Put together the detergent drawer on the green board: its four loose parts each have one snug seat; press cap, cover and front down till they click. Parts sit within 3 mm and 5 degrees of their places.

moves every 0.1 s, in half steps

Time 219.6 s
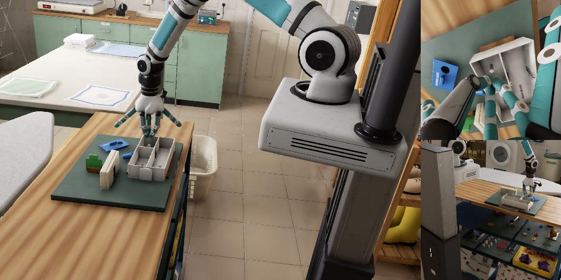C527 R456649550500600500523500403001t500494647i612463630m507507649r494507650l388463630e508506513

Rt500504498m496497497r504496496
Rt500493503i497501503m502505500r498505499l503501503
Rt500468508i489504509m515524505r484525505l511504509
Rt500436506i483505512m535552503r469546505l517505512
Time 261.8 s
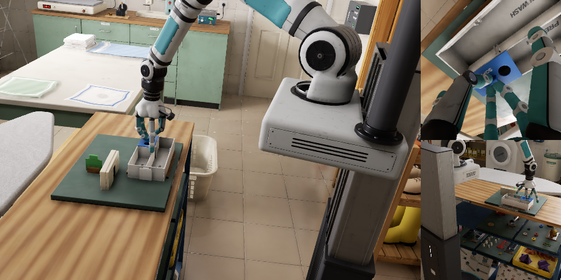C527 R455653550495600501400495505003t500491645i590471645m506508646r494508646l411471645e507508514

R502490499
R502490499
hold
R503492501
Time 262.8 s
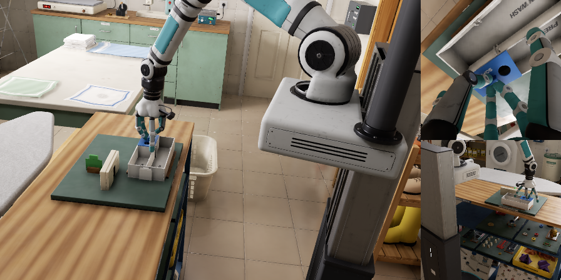C527 R455652550495600501400495505003t500491645i589471645m506508646r495508646l411471645e508507514

R502500499t500499500m500501500r499500500
hold
Rt500500499m500501499r500501499
Rt500500499m500500499r500500499
Rt500498499m501501499r499502499
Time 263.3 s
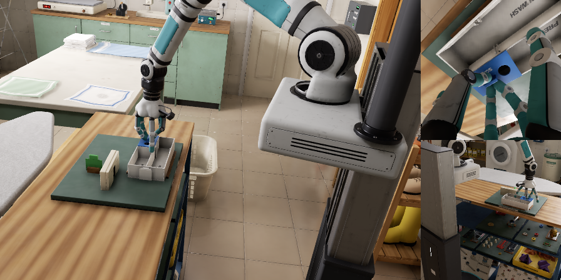C527 R455652550495600501400495505009t500488646i589471646m507510646r493510647l411471645e508507514

Rt500495500i508498496m503503500r497504500l492498496
Rt500493501i513496492m503503500l487496493
Rt500496501i513496492l487496492
R502496499t500498501i513496491m502502500l487496491
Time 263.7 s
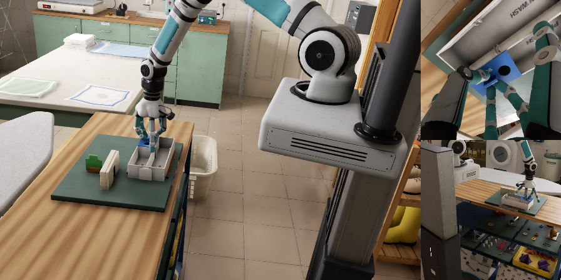C527 R455652550495600501400495505018t500483646i599468640m510513646r490514646l400468639e508507514

R500476494t500499501i511496492l489496491
R495454483t500498501i509497493m502503501r498502500l490497492
R479450452t500494500i507498494m503505501r496505500l494498495
R463458422499498498500t500491500m505507501r494507500
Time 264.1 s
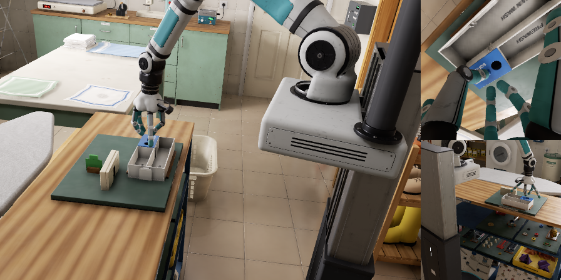C527 R453645545495600501400495505023t500480647i610464631m512516647r489516646l389464630e508501510

R454472407499496496500t500490500m506508500r494508500l498499499
R452486402499496496500
R454496401499496496500
R455498403
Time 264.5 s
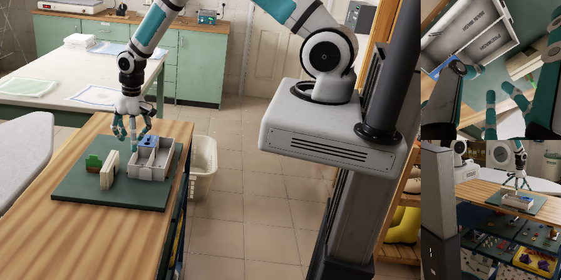C527 R443641523498600501400498502042t500471647i612463629m517523646r483523646l387463629e503499497

R455502405499496498500
R458506413499496498500
R469512436
R484516461
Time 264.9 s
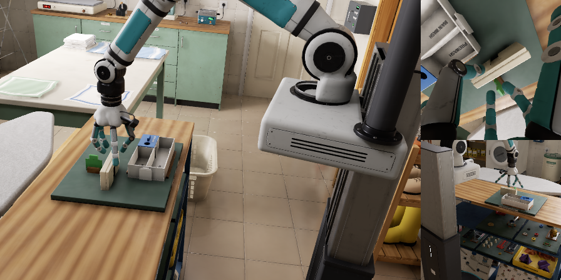C527 R433643505500600501400500500043t500470647i613463629m517524647r483524646l387463629e497502487

R495512483
R499502496498498501500
hold
hold
